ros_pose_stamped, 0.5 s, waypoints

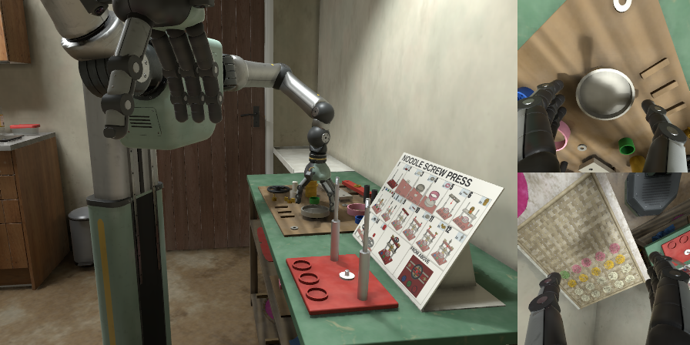R 376 -545 441, 0 0 -100, 0 100 0, 126, tips 0 -75 145, 23 74 147, 0 74 147, -23 74 147. L 361 399 63, -1 0 -100, -98 21 1, 117, tips 0 68 145, 23 -66 147, 0 -66 146, -23 -66 147. Base. Camera 599 -893 469, -32 92 -22, 94 33 -1
right_pose: {position: {x: 0.3756, y: -0.5450, z: 0.4405}, orientation: {x: 0.000, y: -1.000, z: 0.000, w: 0.001}}
right_gripper: {position: 0.1261}
right_thumb: {thumb_x: 0.0000, thumb_y: -0.0753, thumb_z: 0.1451}
right_index: {index_x: 0.0230, index_y: 0.0736, index_z: 0.1467}
right_middle: {middle_x: 0.0000, middle_y: 0.0736, middle_z: 0.1467}
right_ring: {ring_x: -0.0230, ring_y: 0.0736, ring_z: 0.1467}
left_pose: {position: {x: 0.3607, y: 0.3994, z: 0.0635}, orientation: {x: 0.627, y: -0.779, z: -0.005, w: 0.005}}
left_gripper: {position: 0.1165}
left_thumb: {thumb_x: 0.0000, thumb_y: 0.0678, thumb_z: 0.1449}
left_index: {index_x: 0.0230, index_y: -0.0662, index_z: 0.1467}
left_middle: {middle_x: 0.0000, middle_y: -0.0664, middle_z: 0.1463}
left_ring: {ring_x: -0.0230, ring_y: -0.0662, ring_z: 0.1465}
base: {forward: 0.0000, left: 0.0000, turn_left: 0.000}

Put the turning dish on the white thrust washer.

right_pose: {position: {x: 0.3756, y: -0.5458, z: 0.4406}, orientation: {x: 0.000, y: -1.000, z: 0.000, w: 0.001}}
left_pose: {position: {x: 0.3600, y: 0.4018, z: 0.0396}, orientation: {x: 0.631, y: -0.776, z: -0.005, w: 0.003}}
left_gripper: {position: 0.0940}
left_thumb: {thumb_x: 0.0000, thumb_y: 0.0558, thumb_z: 0.1450}
left_index: {index_x: 0.0230, index_y: -0.0549, index_z: 0.1468}
left_middle: {middle_x: 0.0000, middle_y: -0.0535, middle_z: 0.1464}
left_ring: {ring_x: -0.0230, ring_y: -0.0538, ring_z: 0.1466}
base: {forward: -0.0001, left: 0.0001, turn_left: 0.000}
